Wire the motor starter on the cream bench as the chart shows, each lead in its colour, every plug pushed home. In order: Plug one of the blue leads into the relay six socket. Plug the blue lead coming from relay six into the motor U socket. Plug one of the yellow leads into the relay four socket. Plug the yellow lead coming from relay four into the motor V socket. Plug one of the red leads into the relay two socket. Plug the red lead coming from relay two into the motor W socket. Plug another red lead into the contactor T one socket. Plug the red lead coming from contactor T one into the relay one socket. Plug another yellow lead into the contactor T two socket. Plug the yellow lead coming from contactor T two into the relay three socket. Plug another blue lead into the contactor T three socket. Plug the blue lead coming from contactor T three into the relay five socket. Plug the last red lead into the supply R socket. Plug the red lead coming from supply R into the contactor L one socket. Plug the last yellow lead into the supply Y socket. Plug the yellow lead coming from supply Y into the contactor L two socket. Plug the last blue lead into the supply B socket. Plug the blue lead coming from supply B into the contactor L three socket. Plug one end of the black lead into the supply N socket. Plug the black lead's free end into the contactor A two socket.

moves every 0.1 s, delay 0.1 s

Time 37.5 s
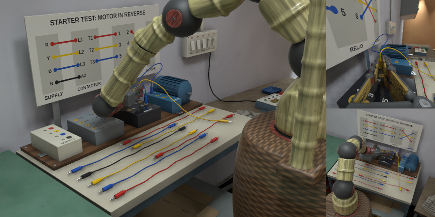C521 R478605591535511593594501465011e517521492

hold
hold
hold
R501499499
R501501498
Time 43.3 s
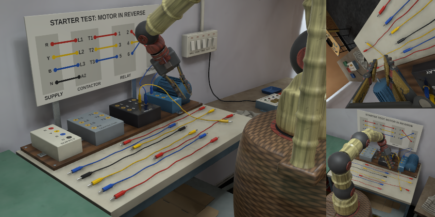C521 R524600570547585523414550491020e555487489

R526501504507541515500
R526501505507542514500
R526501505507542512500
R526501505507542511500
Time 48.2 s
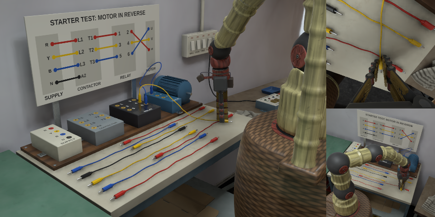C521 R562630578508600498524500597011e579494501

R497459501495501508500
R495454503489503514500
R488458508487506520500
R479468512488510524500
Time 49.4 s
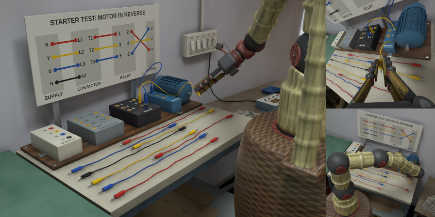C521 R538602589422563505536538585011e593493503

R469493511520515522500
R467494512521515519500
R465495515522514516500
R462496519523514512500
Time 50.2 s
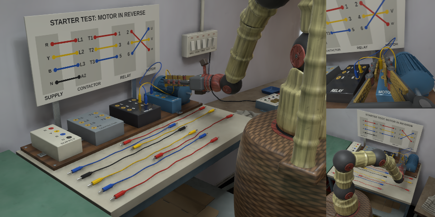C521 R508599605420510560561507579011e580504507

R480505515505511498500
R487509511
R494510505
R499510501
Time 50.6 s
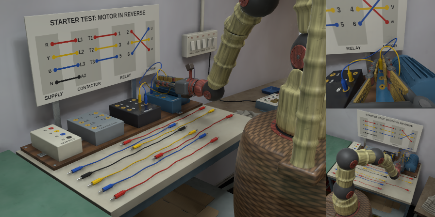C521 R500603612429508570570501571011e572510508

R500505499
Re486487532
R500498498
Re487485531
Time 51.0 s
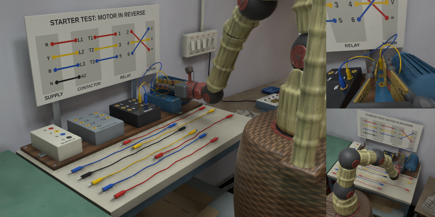C521 R500605612429508570570501571011e571513509

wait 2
R500500500
R499501500
R500503500
R500505499
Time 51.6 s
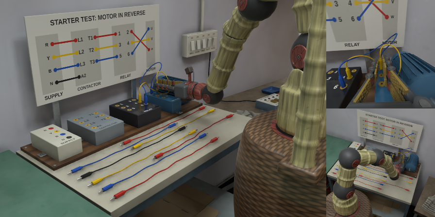C521 R500606612429508570570501571011e571513509

R500506498
R500505498
R500504499
R500505499
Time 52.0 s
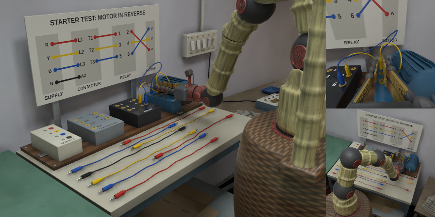C521 R500608612429507570570501571011e570515510

R500506499
hold
hold
R500500499
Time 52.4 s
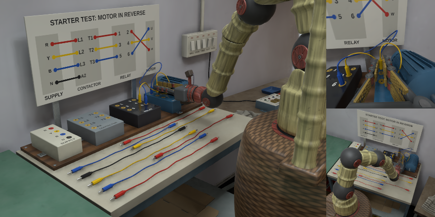C521 R500608612429506570570500571011e570516511

R501495498
R501493498
R502492497
R502496497
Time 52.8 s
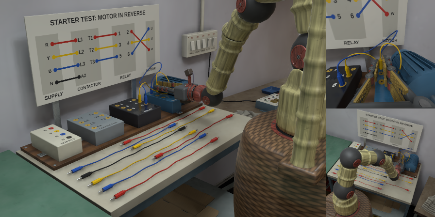C521 R500608612429508570570501571011e570514510

R502501498
R501504499
R500504499
R500503499
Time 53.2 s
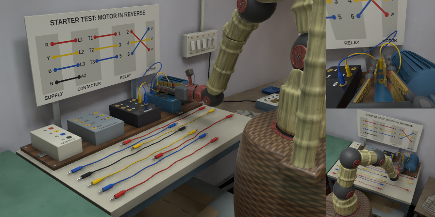C521 R501608612429508570570501571011e570515510

R501503498500500500500
R501501498
hold
hold
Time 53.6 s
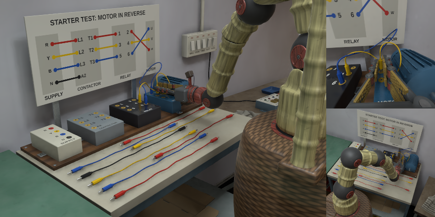C521 R500609612429507570570501571011e570516511

R501502498
R501504498
R501506498
R501507497499500499500
R501506497498500499500
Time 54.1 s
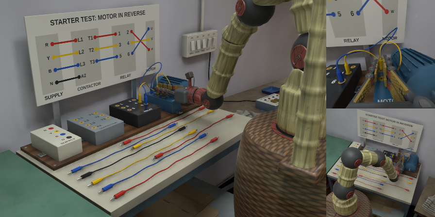C521 R500611612429507570570501571011e570517511

R502507496498500498500
R502509496498500498500
R502511495
R502513495497500498500
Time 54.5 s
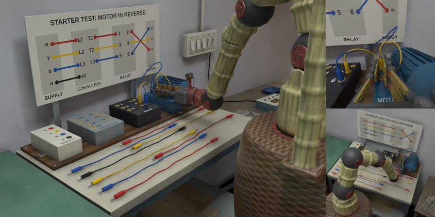C521 R500611612429507570570500571011e570518512

R502511495497500498500
hold
hold
R501506496498500498500
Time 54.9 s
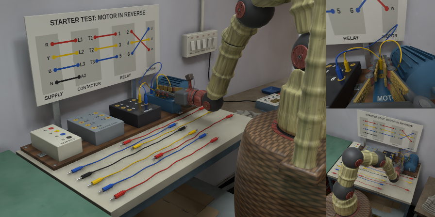C521 R500613612429507570570501571011e570519512

R500501498499500499510
R500500498499500499509
Re497498505
hold
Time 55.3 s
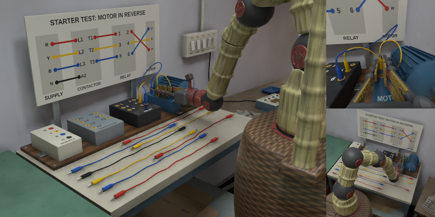C521 R500613612429508570570500571012e570518512

hold
hold
hold
hold
R509495491
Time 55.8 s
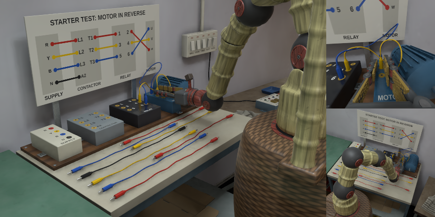C521 R500613611429508570570500571019e569517512

R519491482500499500500
R527481474503496497500
R529473470507491493500
R523468468513484486500
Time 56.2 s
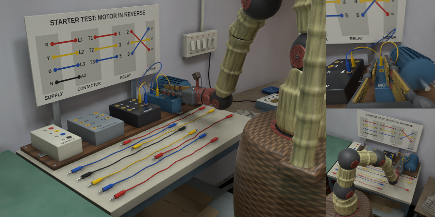C521 R509608603427509567567496574020e574512509

R513471467518479480500
R499478466522477477500
R488487463524477477500
R483493462525476477500
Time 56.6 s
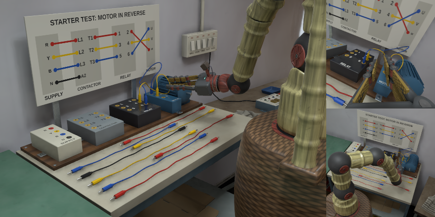C521 R512599589414518548538459583020e583498503

R482496464526475477500
R483497467526473478500
R484498470526470480500
R486499472525468481500
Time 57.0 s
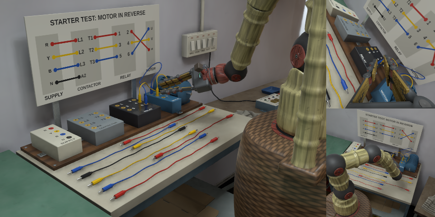C521 R505598575409533525491426566020e583491497

R487500475525467482500
R486500476526466483500
R487501476526466485500
R487500477525465486500
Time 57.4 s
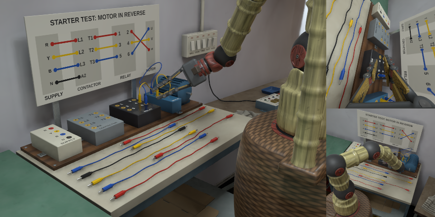C521 R499599565415552498449417521020e580487496

R487500478524464487500
R487500480524463489500
R487501481523463490500
R487500481522462491500
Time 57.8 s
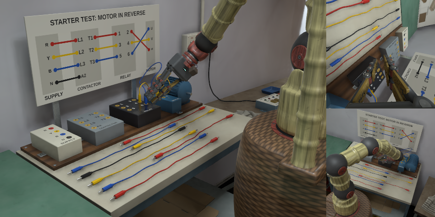C521 R493600556432570480439430462020e574485496

R487500482522461492500
R487501482521461494500
R486501483519461495500
R485502483518460495500
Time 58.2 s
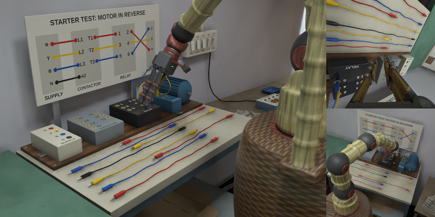C521 R487601548455585472469455416020e566483495

R485503483517460496500
R484503483517460497500
R483505481517460497500
R481509479517461497500
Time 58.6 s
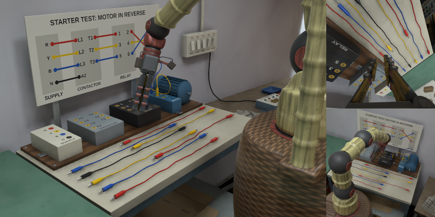C521 R480603542477594474523479405020e557484493

R482514478517463497500
R485522483515468498500
R490528490512474499500
R496530496507485499500
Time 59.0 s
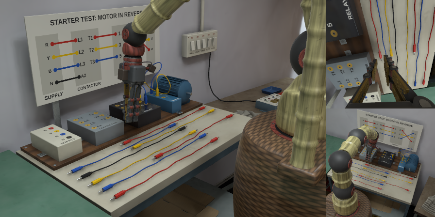C521 R472612534492599489567497426020e549485487

R500526499503495500500
R503521500
R502515500
R502508500500500501500
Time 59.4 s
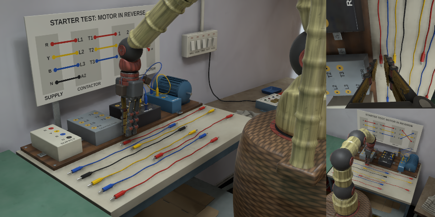C521 R471623533493599492573500432020e545491487

hold
hold
hold
hold
hold
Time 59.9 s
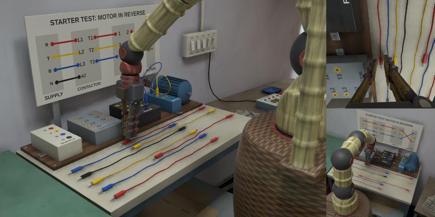C521 R471624533493599492574500432020e544492488

R502498501
R503498501
hold
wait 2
R501501500
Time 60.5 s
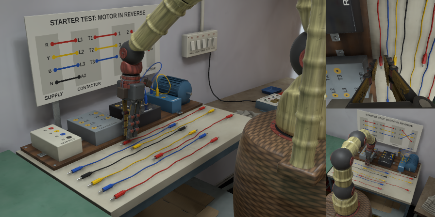C521 R472624533493599492573500432020e544492488

R501504499499500500500
R501507499
R501508500
R501508500500500501500
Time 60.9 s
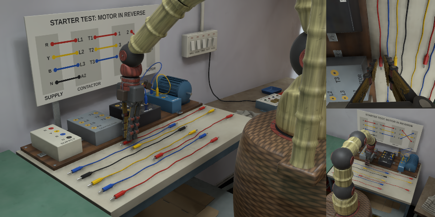C521 R472627533493599491574499432020e544493488

R502507500
R502505500
R501502500
hold
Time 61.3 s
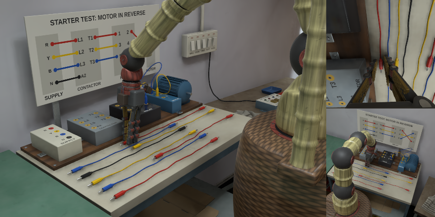C521 R472630533492599491574500432020e543495489

hold
hold
R501500500500500500480
hold
hold
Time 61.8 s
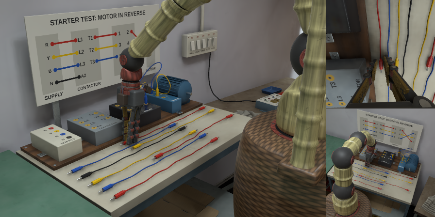C521 R472630533493599491573499432020e542495489

hold
hold
hold
hold
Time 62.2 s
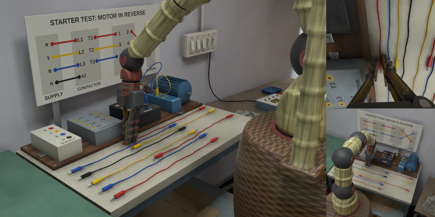C521 R472630533493599491573499432011e542496489

hold
hold
hold
R501485500
R501469500501499500500
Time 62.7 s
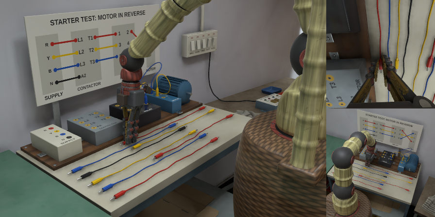C521 R472630533493599491573499432011e542496489

R499453505504496494500
R498449511507492486500
R494455523511488481500
R492466533514486479500
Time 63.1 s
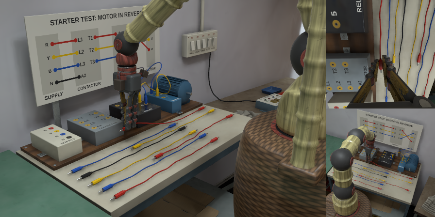C521 R471614535501600497577497437011e542488487

R491476539518486479500
R493481540522486480500
R494485538525486482500
R495487536527486484500
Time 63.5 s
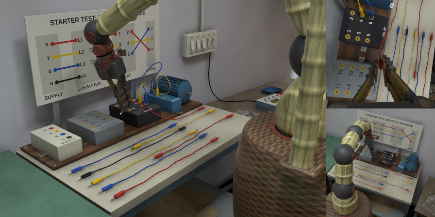C521 R467604551528593523586486451011e530491487

R496489536530487486500
R497491537532489489500
R499492538533491491500
R502494539533493493500
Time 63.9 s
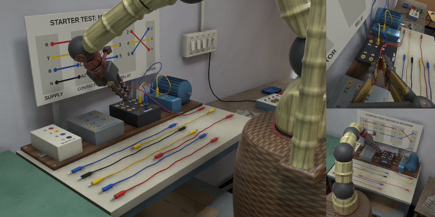C521 R465599566538569562591485460011e522500484

R505496541533496495500
R508499543531498497500
R511501542527497498500
R513503538522495498500
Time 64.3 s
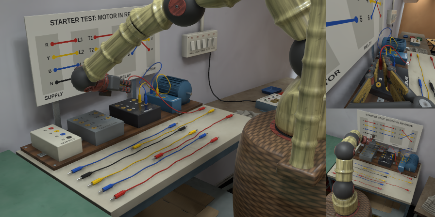C521 R467598583539531587592495461011e518515486

R513506529514495499500
R509509520
R505511511
R502512504
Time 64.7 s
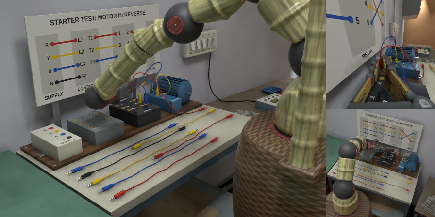C521 R471601596535512593594501465011e518526492

R502508500
hold
Re503515499
Re503516499
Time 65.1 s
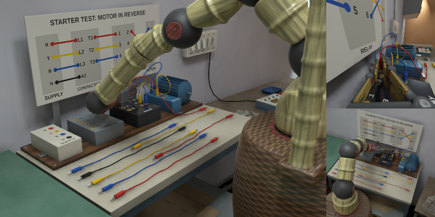C521 R471605597535512593594501465011e518529493

R502498500
Re499511500
hold
hold
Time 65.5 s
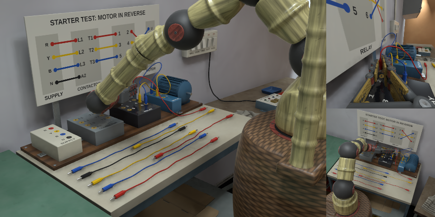C521 R471605597535512593594501465011e519530492

R502499499
R503501499
R502504499
R502506500
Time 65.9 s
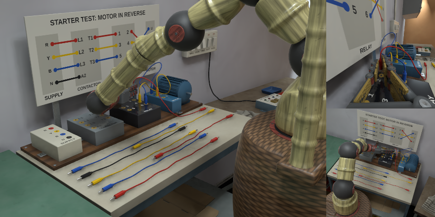C521 R471606597535512593594501465011e519531492

R501506500
R502505500
R502504499
R502504499
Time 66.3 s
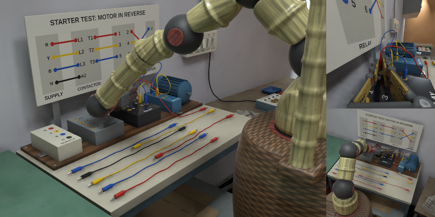C521 R471609597535512593594501465011e518533492

hold
hold
hold
hold
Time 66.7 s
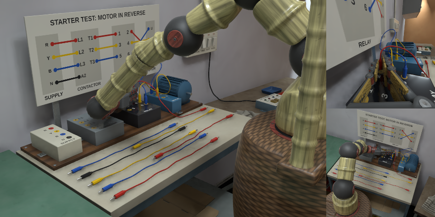C521 R471610597535511593594501465011e518534493

hold
hold
R502502500
R502504500
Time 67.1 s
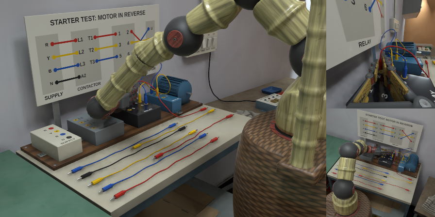C521 R471610597535511593594501465011e518534493

R502506499
R503506499
R503506499498500501500
R504508498
